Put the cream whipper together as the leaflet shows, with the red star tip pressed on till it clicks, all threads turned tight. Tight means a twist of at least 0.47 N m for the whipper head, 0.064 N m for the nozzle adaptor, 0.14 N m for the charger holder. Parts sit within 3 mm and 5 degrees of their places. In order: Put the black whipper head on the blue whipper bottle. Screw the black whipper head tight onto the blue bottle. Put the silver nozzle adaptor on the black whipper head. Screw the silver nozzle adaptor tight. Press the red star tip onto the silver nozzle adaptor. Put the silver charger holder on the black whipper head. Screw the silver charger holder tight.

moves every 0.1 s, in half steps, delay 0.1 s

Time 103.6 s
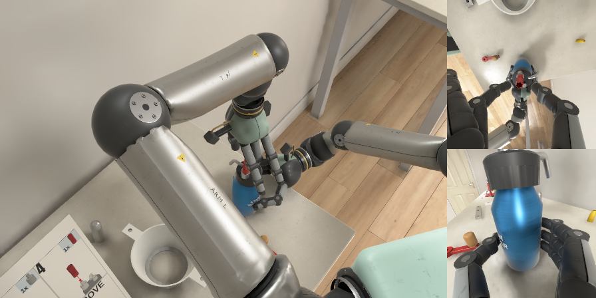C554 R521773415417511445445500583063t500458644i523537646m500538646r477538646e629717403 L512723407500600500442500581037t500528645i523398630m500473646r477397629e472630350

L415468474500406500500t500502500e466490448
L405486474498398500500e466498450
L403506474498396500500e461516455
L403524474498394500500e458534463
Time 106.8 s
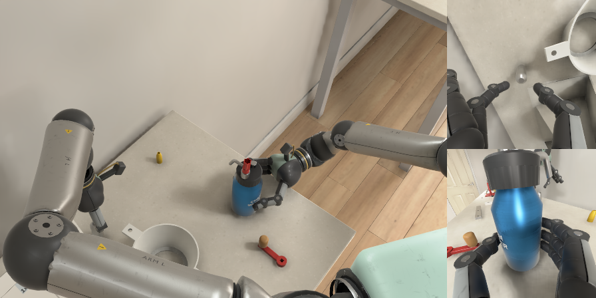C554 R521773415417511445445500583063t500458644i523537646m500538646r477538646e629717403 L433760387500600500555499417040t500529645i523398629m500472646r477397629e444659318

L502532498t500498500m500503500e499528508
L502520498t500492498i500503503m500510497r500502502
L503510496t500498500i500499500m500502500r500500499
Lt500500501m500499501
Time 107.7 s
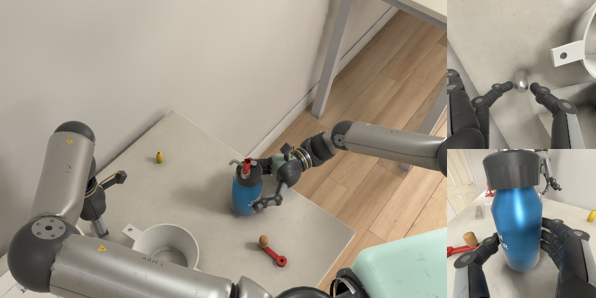C554 R521773415417511445445500583063t500458644i523537646m500538646r477538646e629717403 L433767387500600500555500417027t500523645i523399630m500479647r477401633e444664320

Lt500494500m500501500
Lt500495498i500500499m500509497r500497497
Lt500489495i500502502m500518492r500499500
Lt500485493i500505504m500526488r500503502
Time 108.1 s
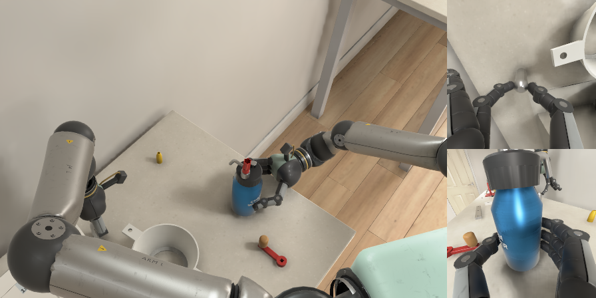C554 R521773415417511445445500583063t500458644i523537646m500538646r477538646e629717403 L433767386500600500555500417021t500519645i523399631m500481647r477402633e444664320

L502496498i500506505m500524489r500505504
L502486498t500485494i500507505m500524489r500506505
L502472498i500507505r500507505
L502452498
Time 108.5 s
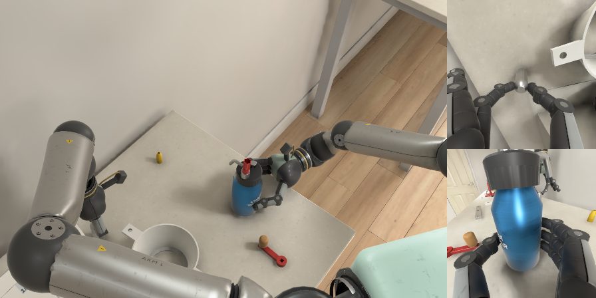C554 R521773415417511445445500583063t500457644i523537646m500538646r477538646e629717403 L433765386500600500555500417018t500518644i523407637m500482646r477407637e444663319

L504440499i500505503
L504450499i500504503r500504502
L502468498
Li500503502r500504502
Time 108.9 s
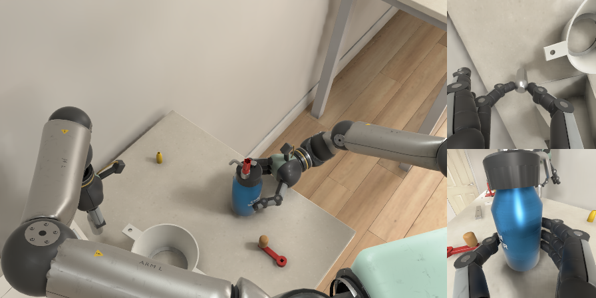C554 R521773415417511445445500584063t500458644i523537646m500538646r477538646e629717403 L433756386500600500555500417018t500518644i523412641m500482646r477412640e444660317

L502494498i500499499r500505503
hold
Li500499499r500504502
Li500502501r500502501
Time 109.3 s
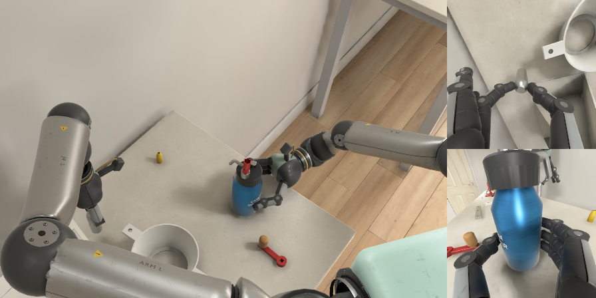C554 R521773415417511445445500583063t500458644i523537646m500538646r477538646e629717403 L433755386500600500555500417018t500518644i523413641m500482646r477418644e444660317

Li500504502
L504496499
L509492506i500503502r500501500
L518484513500502500500i500504502
L532472528500504500500
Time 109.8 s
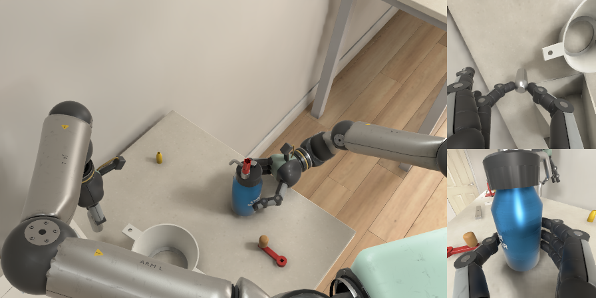C554 R521773415417511445445500583063t500458644i523537646m500538646r477538646e629717403 L435753388500600500555500417018t500518644i523417643m500482646r477420645e444659318

L548462540500508500500i500501500r500502501
L565452549500510500500i500501500e520470548
L580442556500510500500e529456558
L586440555500510500500i500503501e535450558
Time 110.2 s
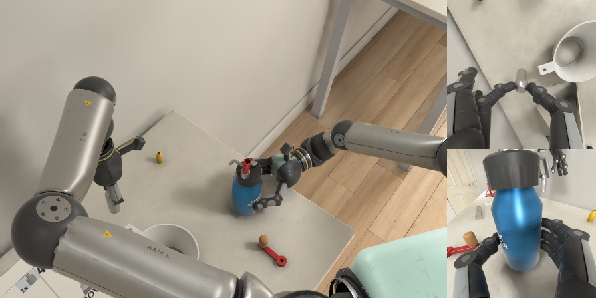C554 R521773415417511445445500583063t500458644i523537646m500538646r477538646e629717403 L445745397500600500550500414018t500518644i523420644m500482646r477422645e446655324

L590440553500512500500e539454559
L589442547500512500500e543450556
L592444546500512500500e546454554
L596446542500510500500e548458553
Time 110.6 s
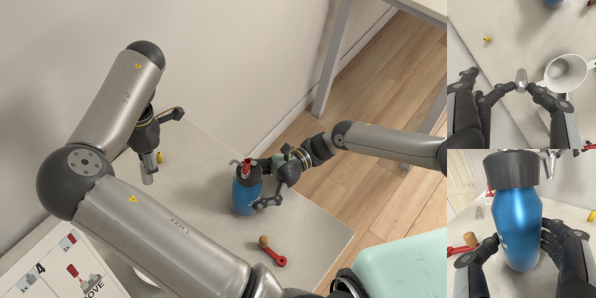C554 R521773415417511445445500583063t500458644i523537646m500538646r477538646e629717403 L464733409500600500543500409018t500518644i523422645m500482646r477422645e454644335

L599448537500510500500e555454550
L602448533500512500500e555458546
L605452529500512500500e553470545
L608458524500512500500e558466542
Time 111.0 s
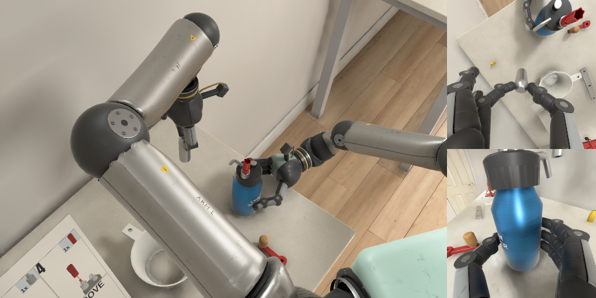C554 R521773415417511445445500583063t500458644i523537646m500538646r477538646e629717403 L486722417500600500535500406018t500518644i523422645m500482646r477422645e465635345

L607466516500510500500e561462536
L604474507500510498500e554474531
L598486498500510498500e542488529
L581500489500510500500e529498523
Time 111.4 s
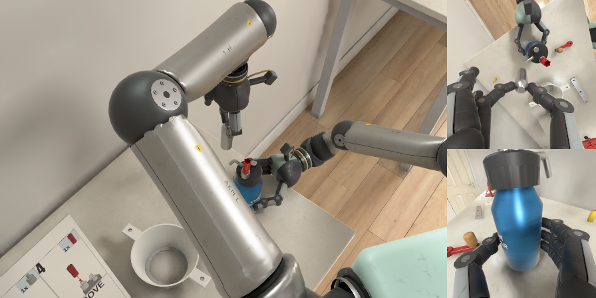C554 R521773415417511445445500583063t500458644i523537646m500538646r477538646e629717403 L511716420500600500527500404018t500518644i523422645m500482646r477422645e479627354

L564510482500508500500e517504517
L546516479500506498500e506508511
L530518479
L515512484500502500500
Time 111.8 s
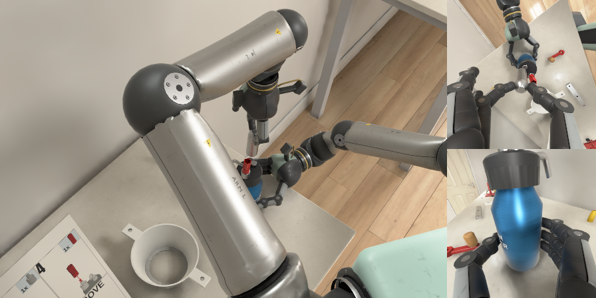C554 R521773415417511445445500583063t500458644i523537646m500538646r477538646e629717403 L521718417500600500522500402018t500518644i523422645m500482646r477422645e481627356

L506506489500502500500
L503502494
hold
hold
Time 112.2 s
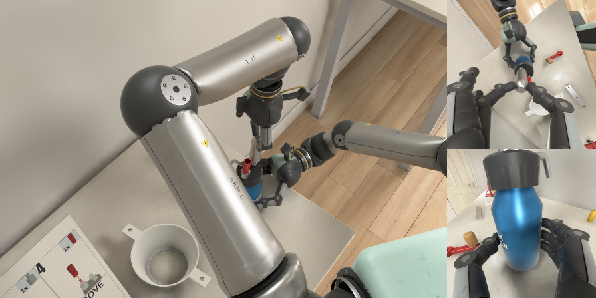C554 R521773415417511445445500583063t500458644i523537646m500538646r477538646e629717403 L522720415500600500521500402018t500518644i523422645m500482646r477422645e480628356

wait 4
L502502498
L500508498
L500516498
L500520498
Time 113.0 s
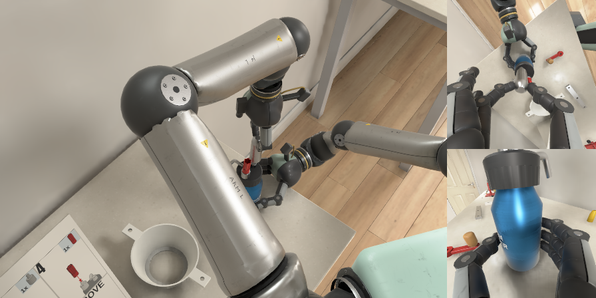C554 R521773415417511445445500583063t500458644i523537646m500538646r477538646e629717403 L522721415500600500521500402018t500518644i523422645m500482646r477422645e480628356

L500520498
L500516498
L501514496
L503512496
